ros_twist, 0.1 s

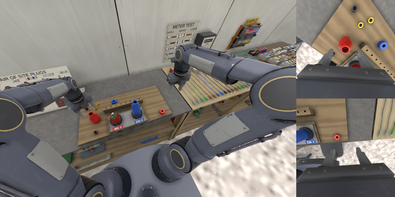R 370 -312 248, 0 0 -100, 1 -100 0, 63. L 471 215 145, 0 0 -100, 62 -79 0, 74. Base. Camera 43 -26 677, 58 -21 -78, -34 -94 0

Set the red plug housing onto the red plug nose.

right_twist: {linear: {x: 0.000, y: 0.000, z: 0.000}, angular: {x: 0.00, y: 0.00, z: 0.00}}
right_gripper: {position: 0.063}
left_twist: {linear: {x: -0.004, y: 0.002, z: -0.063}, angular: {x: 0.00, y: 0.00, z: 0.00}}
left_gripper: {position: 0.074}
cmd_vel: {linear: {x: 0.000, y: 0.000}, angular: {z: 0.00}}
